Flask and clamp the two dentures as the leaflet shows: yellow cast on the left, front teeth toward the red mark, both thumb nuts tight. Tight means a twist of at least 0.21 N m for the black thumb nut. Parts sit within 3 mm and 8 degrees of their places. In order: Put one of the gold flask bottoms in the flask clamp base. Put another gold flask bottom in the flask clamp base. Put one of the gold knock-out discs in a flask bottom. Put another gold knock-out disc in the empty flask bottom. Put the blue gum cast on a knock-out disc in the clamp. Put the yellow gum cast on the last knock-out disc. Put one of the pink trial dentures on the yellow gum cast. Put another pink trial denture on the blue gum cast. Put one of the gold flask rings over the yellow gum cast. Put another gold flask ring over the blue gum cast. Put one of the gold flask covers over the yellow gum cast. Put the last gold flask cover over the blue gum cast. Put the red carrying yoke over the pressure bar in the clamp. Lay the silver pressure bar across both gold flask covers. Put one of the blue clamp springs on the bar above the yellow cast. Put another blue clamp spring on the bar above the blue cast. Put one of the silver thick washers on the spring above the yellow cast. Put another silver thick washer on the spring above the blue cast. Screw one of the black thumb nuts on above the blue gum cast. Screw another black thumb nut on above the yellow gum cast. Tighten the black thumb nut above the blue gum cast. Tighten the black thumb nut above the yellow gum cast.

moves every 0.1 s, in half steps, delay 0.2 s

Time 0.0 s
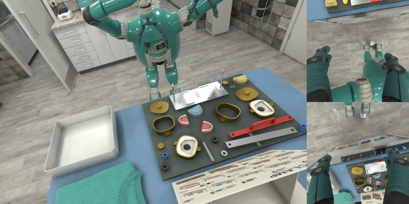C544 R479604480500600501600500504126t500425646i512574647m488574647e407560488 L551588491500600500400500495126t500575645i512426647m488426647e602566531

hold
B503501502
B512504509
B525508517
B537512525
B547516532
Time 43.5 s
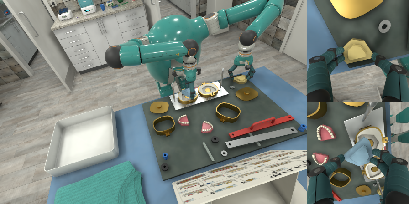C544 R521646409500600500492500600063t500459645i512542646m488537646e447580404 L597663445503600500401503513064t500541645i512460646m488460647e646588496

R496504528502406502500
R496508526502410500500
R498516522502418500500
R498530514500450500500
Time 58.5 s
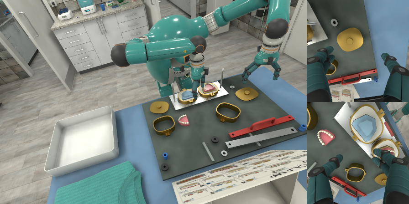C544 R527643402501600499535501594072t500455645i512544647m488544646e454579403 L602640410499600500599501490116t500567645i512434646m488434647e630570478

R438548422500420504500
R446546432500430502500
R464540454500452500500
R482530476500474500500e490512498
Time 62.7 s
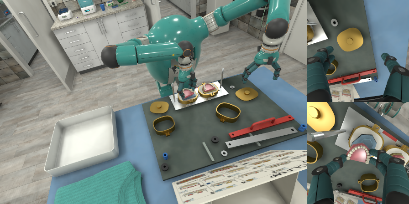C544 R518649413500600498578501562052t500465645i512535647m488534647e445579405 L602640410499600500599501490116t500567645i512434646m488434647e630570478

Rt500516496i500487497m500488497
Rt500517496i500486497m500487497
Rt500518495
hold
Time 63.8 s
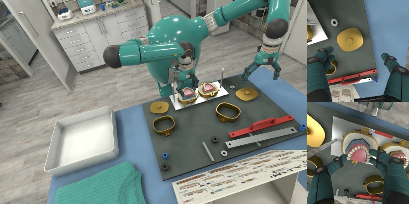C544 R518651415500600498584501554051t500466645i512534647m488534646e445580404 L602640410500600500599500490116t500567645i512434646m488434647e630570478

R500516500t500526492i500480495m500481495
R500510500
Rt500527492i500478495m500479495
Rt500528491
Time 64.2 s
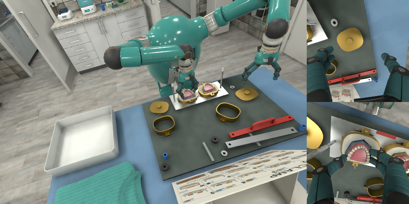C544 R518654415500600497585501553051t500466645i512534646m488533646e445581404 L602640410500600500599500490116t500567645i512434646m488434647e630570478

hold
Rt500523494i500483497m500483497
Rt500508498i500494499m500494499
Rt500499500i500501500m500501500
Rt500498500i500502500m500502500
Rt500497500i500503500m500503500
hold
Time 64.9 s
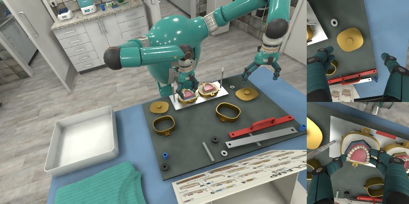C544 R518655415501600497585501553054t500464645i512535646m488534646e445581404 L602640410500600500599500490116t500567645i512434646m488434647e630570478

Ri500502500m500502500
hold
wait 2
R500470500e496482508 L480506486500516500500
R498442494500508500500t500496500i500504500m500504500e488470514 L454512470500536500500
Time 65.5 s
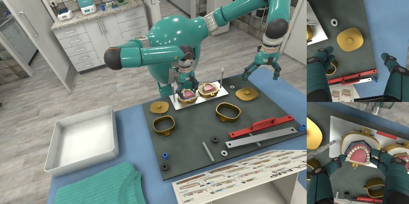C544 R518655415500600497585501553059t500462645i512538646m488537646e445582404 L602640410500600500599500490116t500567645i512434646m488434647e630570478

R492450472502538498500t500487500i500512500m500513500e482478514 L426520452500560498500
R486478450502572498500t500479500i500520500m500521500e480490510 L406526440500578498500
R484498438502590498500t500478500i500524500m500523500e480498506 L394530432500588500500
R484504436502594498500t500484500m500517500e482500504 L392530430498590500500
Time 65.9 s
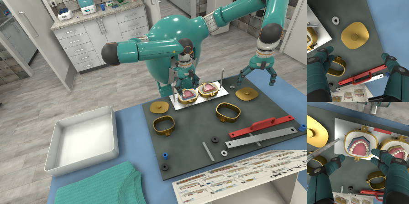C544 R517647413501600498590500543067t500457645i512542646m488542646e443577406 L594642404500600500594500465116t500567645i512434646m488434647e624571470

R482508436502594498500t500489500e486500504 L398528434498586500500
R480508438500594498500m500504500 L408526442498578500500
R476508440500596500500 L436526460498554500500
R470506444500596500500t500501500 L466520478498530500500
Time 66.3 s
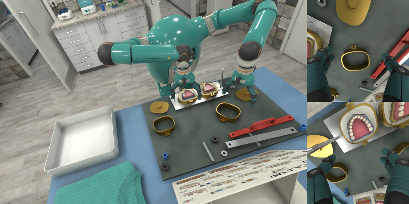C544 R513647400500600499597499477113t500435645i512565647m488564647e439577407 L571648390500600500554500416116t500567645i512434646m488434647e608578453

R464508452500594498500t500501500 L488514492
R458508458500594498500e472500510
R450508464500594500500e468496514
R446508468502596500500e466500514
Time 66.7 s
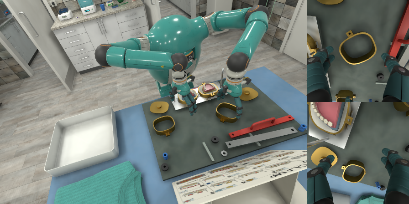C544 R505649387500600499551499414116t500433645i512565647m488566646e434579408 L562653384501600500528500404116t500567645i512434646m488434647e600584446

R442508470502596500500e462502516
R440508470500596500500e460502518
R442508472500592500500e464502518
R446508476500586500500
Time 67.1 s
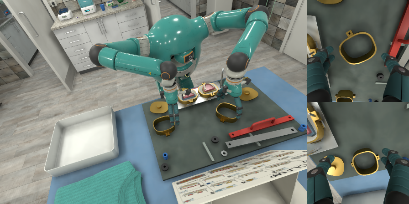C544 R495651381500600500491500400116t500433645i512565647m488566646e428579411 L562653384500600500529500404116t500567645i512434646m488434647e601584446

R460512482500562500500
R478516490500534500500
R492512496500514500500
hold
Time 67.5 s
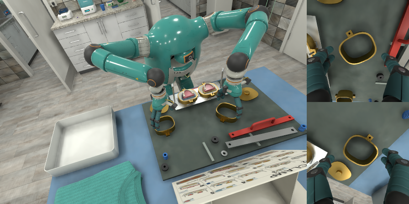C544 R484652376500600500437500423116t500433645i512565647m488566646e421580414 L562653384500600500529500404116t500567645i512434646m488434647e601584446

R500500500
hold
hold
R500524500502500502500 L502522500502502502500
R500544500502500504500 L502542500
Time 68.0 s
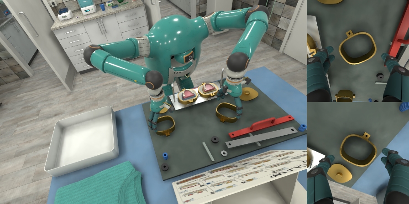C544 R483654375500600500432500427116t500433645i512565647m488566646e421580414 L562653384500600500529500404116t500567645i512434646m488434647e601584446

R500546498 L502546498
R500532500 L500532498
R500516502 L500516500
hold
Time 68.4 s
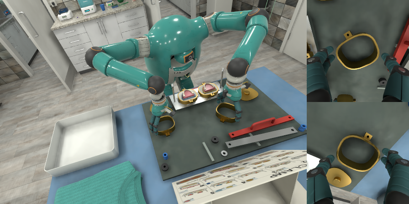C544 R483661375498600501432500427116t500433645i512565647m488566646e422582412 L562659384500600501528501404116t500567645i512434646m488434647e601587445

L500500502
Rt500504500i500496500m500495500 Lt500494500i500505500m500504500
Rt500505500i500495500 L500500500t500493500m500505500
Ri500495500m500495500 Li500505500m500505500
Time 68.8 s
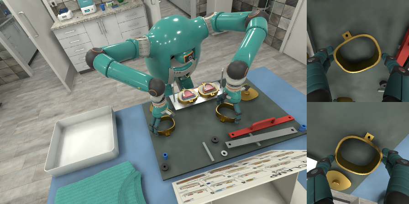C544 R483663375498600501432500427116t500433645i512565647m488566646e422583412 L562661384500600501528501404116t500567645i512434646m488434647e601588445

Rt500503500i500495500m500495500 Li500505500m500505500
Rt500502500i500495500m500495500 Lt500503500i500505500m500505500
Rt500502500i500499500m500499500 Li500506500m500499500
Rt500504501i500495501m500495501 Lt500494502i500506501m500505501
Rt500519502i500484502m500484502 Lt500478502i500516502m500516502
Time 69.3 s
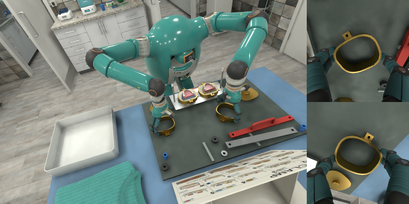C544 R483663375498600501432500427104t500438645i512559646m488559646e422583412 L562661384500600501528501404105t500563645i512442646m488440646e601588445

Rt500534500i500472501m500472501 Lt500464500i500527501m500528501
Rt500538498i500469500m500469500 Lt500462498i500531500m500530500
Rt500539497i500468499m500468499 Lt500462497i500532499m500532499
hold
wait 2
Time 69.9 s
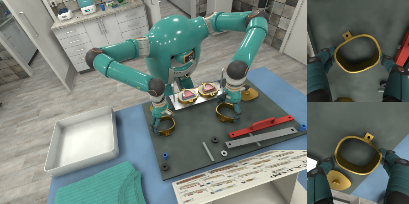C544 R483663375499600501432500427099t500441646i512557647m488558647e422583412 L562661384500600501528501404099t500559646i512443647m488442647e601588445

hold
L500478500
L498452504500496500500
L490428526500480500500e504446522
L482420554500464500500
L474426578500448500500
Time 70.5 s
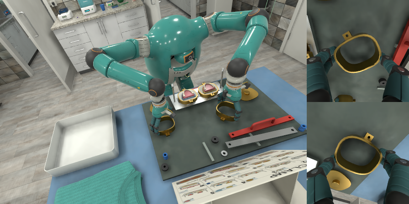C544 R483663375498600501432500427099t500441646i512557647m488558647e422583412 L562657384500600501529501404099t500559646i512443647m488442647e601586446

L468442594502436500500
L464466604502428500500
L462488608502426500500
L464510604502430500500e500450538
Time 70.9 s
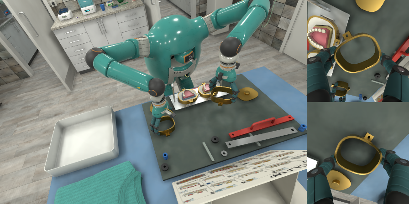C544 R483663375498600501432500427099t500441646i512557647m488558647e422583412 L557642400500600500561500421099t500559646i512443647m488442647e605571455

L468520590502440500500e494460528
L478524560502458500500
L490522530500478500500
L496512510500492500500
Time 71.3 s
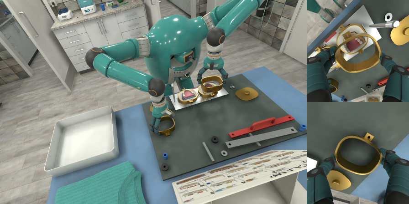C544 R483663375499600501432500427099t500441646i512557647m488558647e422583412 L549644423501600500593500463099t500559646i512443647m488442647e605560463

hold
hold
L500498500
hold
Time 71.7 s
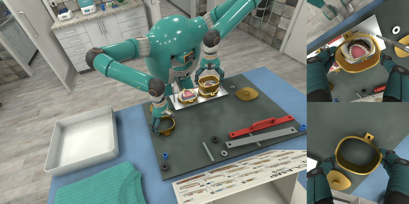C544 R483663375499600501432500427099t500441646i512557647m488558647e422583412 L548647425501600500595499469099t500559646i512443647m488442647e605560463

hold
L500506502502500502500
L498514502
L500518502500500502500
L500516500
L500516500
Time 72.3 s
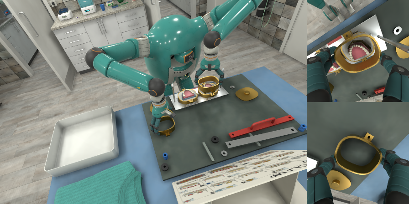C544 R483663375499600501432500427099t500441646i512557647m488558647e422583412 L548648425500600501595500469099t500559646i512443647m488442647e605561462

L498516500
hold
L500502500
hold
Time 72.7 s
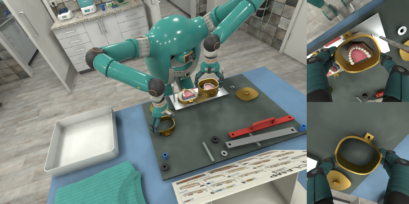C544 R483663375499600501432500427099t500441646i512557647m488558647e422583412 L548652425499600500595501469099t500559646i512443647m488442647e605563461

hold
L502504500t500480501i500516501m500516501
Lt500501500i500500501m500500501
Lt500501500i500499500m500499500
Lt500502500i500498500m500498500
L500502500t500503500i500497500m500497500
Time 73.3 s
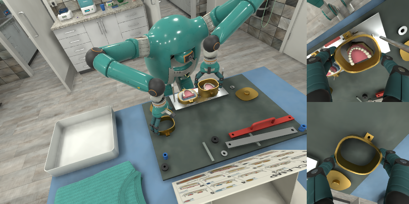C544 R483663375499600501432500427099t500441646i512557647m488558647e422583412 L548653425500600500595500469103t500561646i512442647m488440647e605562461

Lt500503500i500497500m500497500
hold
Lt500501500m500501500
Lm500501500
Lt500499500
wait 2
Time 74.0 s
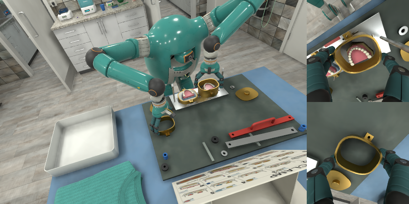C544 R483663375499600501432500427099t500441646i512557647m488558647e422583412 L548653425499600500595501469109t500564646i512438647m488438647e605563461

L500474500
R500498500 L504450498t500496500i500503500m500503500
R500478500 L516454486t500488500i500511500m500511500
R506456500 L528474474500502500500i500511500
R536444504 L536484470t500491500i500511500m500511500
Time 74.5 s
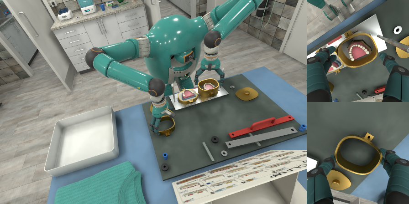C544 R482662375498600501432500427099t500441646i512557647m488558647e422583412 L549646424499600500595501469101t500559646i512442647m488441647e607561463

R568444512500502500500e548470488 L538486470500502498500t500495500i500511500m500511500
R596456516e572470480 L542490468500504498500t500496500i500511500m500511500
R608470520e584478476 L546496468t500495500i500512500m500511500
R606478534500502500500e584482480 L548500466500504500500t500493500i500512500m500512500
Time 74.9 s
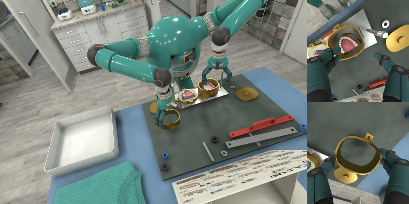C544 R495651377499600501431500427099t500441646i512557647m488558647e431577410 L557642417500600501594500467078t500550646i512456647m488455647e610563464

R598474552e570476492 L548496468t500491500i500512500m500512500
R572476576500502498500e548474502 L550498478498504500500t500491500i500512500m500512500
R546474596e522472510 L552498488t500490500i500505500m500507500
R520476610500502498500e504466518 L554498492500504498500t500488500i500506500m500506500
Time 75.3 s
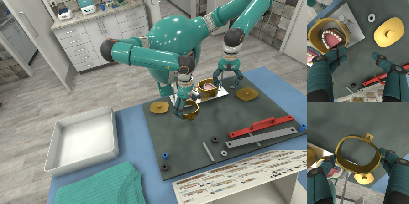C544 R516646387499600501430500428099t500441646i512557647m488558647e446573408 L568642411499600500594501465055t500541646i512469647m488469647e615566465

R502482612 L554498494500504498500t500488500i500504500m500505500
R494492606 L556498500t500497499i500505499m500505499
R492506590 L556498508500502500500t500487496i500513497m500513497
R496520556 L556498512500504500500t500496499i500503499m500503499
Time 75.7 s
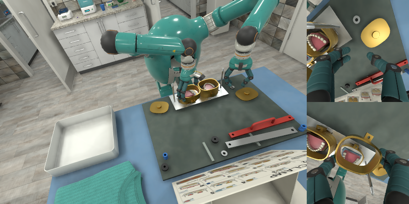C544 R518643411499600501430500429099t500441646i512557647m488558647e446566411 L579642410500600500593500463037t500529646i512475647m488476647e621568469

R498528520 L554502512500504498500t500487497i500507498m500508498e524502528
R500522500 L544516508t500502502i500494501m500494501e518504520
L530528506500502500500
L526536506500502500500
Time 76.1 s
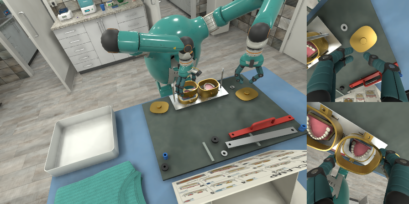C544 R518647418500600501430500429099t500441646i512557647m488558647e447566411 L590642412500600500592500460021t500520643i512482645m488483645e625569474

L524534506
L514528504
L504522502
L500518500
